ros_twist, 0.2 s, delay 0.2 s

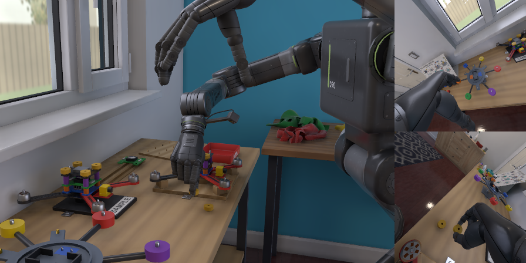R 435 5 814, -1 0 -100, 24 97 -1, 8, tips 15 31 124, 15 64 125, 7 45 63, -10 43 56, -22 42 51. L 450 387 1136, 0 0 -100, -100 0 0, 96, tips 15 12 123, 21 -106 124, 4 -106 125, -13 -107 122, -28 -104 102. Camera 509 978 1194, -8 -97 -23, -100 8 2

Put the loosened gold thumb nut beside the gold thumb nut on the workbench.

right_twist: {linear: {x: -0.001, y: -0.001, z: -0.038}, angular: {x: -0.01, y: -0.01, z: -0.04}}
right_gripper: {position: 0.000}
right_thumb: {thumb_x: 0.000, thumb_y: 0.000, thumb_z: 0.000}
right_index: {index_x: 0.000, index_y: 0.000, index_z: 0.000}
right_middle: {middle_x: 0.000, middle_y: 0.000, middle_z: 0.000}
right_ring: {ring_x: 0.000, ring_y: 0.000, ring_z: 0.000}
right_little: {little_x: 0.000, little_y: 0.000, little_z: 0.000}
left_twist: {linear: {x: 0.000, y: 0.000, z: 0.000}, angular: {x: 0.00, y: 0.00, z: 0.00}}
left_gripper: {position: 0.096}
left_thumb: {thumb_x: 0.000, thumb_y: 0.000, thumb_z: 0.000}
left_index: {index_x: 0.000, index_y: 0.000, index_z: 0.000}
left_middle: {middle_x: 0.000, middle_y: 0.000, middle_z: 0.000}
left_ring: {ring_x: 0.000, ring_y: 0.000, ring_z: 0.000}
left_little: {little_x: 0.000, little_y: 0.000, little_z: 0.000}
